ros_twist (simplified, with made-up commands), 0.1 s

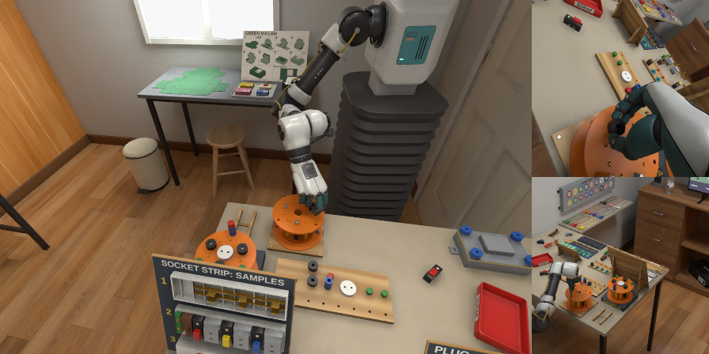R 438 -314 116, -1 0 -100, 90 44 -1, 19, tips 14 31 124, 24 65 125, 6 65 125, -10 43 56, -22 42 51. Base. Camera 978 -399 685, -76 -6 -65, -5 100 -4

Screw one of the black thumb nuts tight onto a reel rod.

twist: {linear: {x: -0.002, y: 0.003, z: 0.000}, angular: {x: 0.03, y: -0.01, z: -1.79}}
gripper: {position: 0.005}
thumb: {thumb_x: 0.000, thumb_y: 0.000, thumb_z: 0.000}
index: {index_x: 0.000, index_y: 0.000, index_z: 0.000}
middle: {middle_x: 0.000, middle_y: 0.000, middle_z: 0.000}
ring: {ring_x: 0.000, ring_y: 0.000, ring_z: 0.000}
little: {little_x: 0.000, little_y: 0.000, little_z: 0.000}
cmd_vel: {linear: {x: 0.000, y: 0.000}, angular: {z: 0.00}}
